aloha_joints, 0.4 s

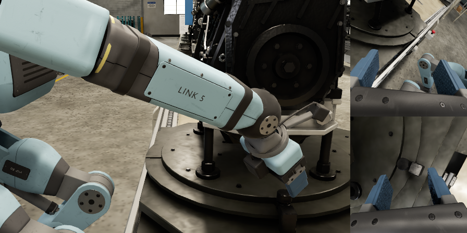R joints 100 51 -123 87 114 -30 172, 714 -348 763, 42 43 -80, 52 -83 -18, 62. L joints -31 58 24 137 -65 49 -35, 372 321 861, 38 -87 -31, -83 -47 29, 94. Torso joints 115. Camera 538 -936 1045, -3 96 -28, 100 3 -1
[-0.541, 1.009, 0.427, 2.392, -1.142, 0.847, -0.612, 1.00, 1.738, 0.895, -2.142, 1.521, 1.993, -0.526, 3.002, 0.66, 0.115]

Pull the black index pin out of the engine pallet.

[-0.542, 1.008, 0.428, 2.392, -1.142, 0.848, -0.614, 1.00, 1.772, 0.874, -2.198, 1.527, 1.973, -0.502, 3.018, 0.63, 0.116]
